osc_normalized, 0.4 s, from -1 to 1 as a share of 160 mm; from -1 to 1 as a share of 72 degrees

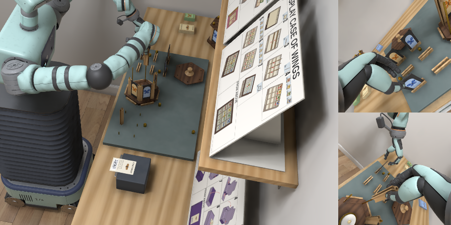R 507 115 1042, -3 1 -100, 3 100 1, 5, tips 12 29 105, 20 45 106, 5 49 105. L 467 302 950, 0 0 -100, -100 6 0, 20, tips 13 -23 104, 20 -56 106, 5 -56 106. Base. Camera 636 -1214 2199, 0 65 -76, 99 10 9

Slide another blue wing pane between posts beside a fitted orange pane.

[0.003, 0.000, -0.043, 0.000, 0.000, 0.000, 0.99, 0.000, 0.000, 0.000, 0.000, 0.000, 0.000, 0.000, 0.000, 0.000, 0.000, 0.000, 0.000, 0.000, 0.000, 0.000, 0.50, 0.000, 0.000, 0.000, 0.000, 0.000, 0.000, 0.000, 0.000, 0.000, 0.000, 0.000, 0.000]
